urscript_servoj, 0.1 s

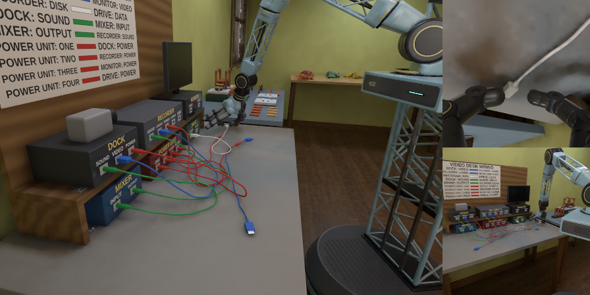R joints 29 58 -12 103 8 -5 -60, 641 -500 18, 26 -38 -89, 93 35 12, 30, tips 0 -28 158, 30 124 157, 0 25 160, -30 125 157. Torso joints 582. Camera 847 884 421, -12 -93 -35, -99 12 2
servoj([0.5020, 1.0042, -0.2019, 1.7895, 0.1402, -0.0875, -1.0425])
rq_move(205)
set_thumb([0.000, -0.028, 0.158])
set_index([0.030, 0.124, 0.157])
set_middle([0.000, 0.025, 0.160])
set_ring([-0.030, 0.125, 0.157])
set_torso([0.582])

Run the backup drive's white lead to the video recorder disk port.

servoj([0.4997, 1.0305, -0.2026, 1.7764, 0.1439, -0.0992, -1.0339])
set_middle([0.000, 0.026, 0.160])
set_ring([-0.030, 0.124, 0.157])
